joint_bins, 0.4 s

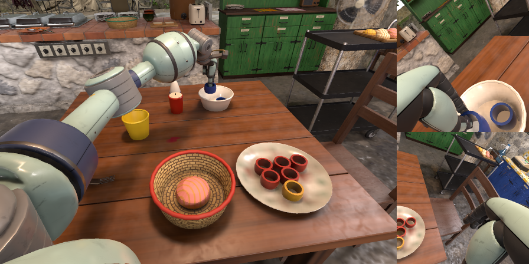R joints 134 31 -80 110 -81 101 -100, 410 -65 1158, 0 0 -100, 100 0 0, 96, tips 15 -12 123, 21 106 124, 4 106 125, -13 107 122. L joints 83 43 -67 50 54 -63 31, 755 478 873, 8 2 -100, -92 -38 -9, 0, tips 16 -38 125, 17 -53 126, 6 -45 63, -10 -43 55. Torso joints 247. Camera 115 53 1207, 63 49 -61, 60 -80 -1

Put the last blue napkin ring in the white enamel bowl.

128 128 128 128 128 128 128 255 128 128 128 128 128 128 128 128 128 128 128 128 121 115 131 98 129 147 117 0 128 128 128 128 128 128 128 128 128 128 128 128 128
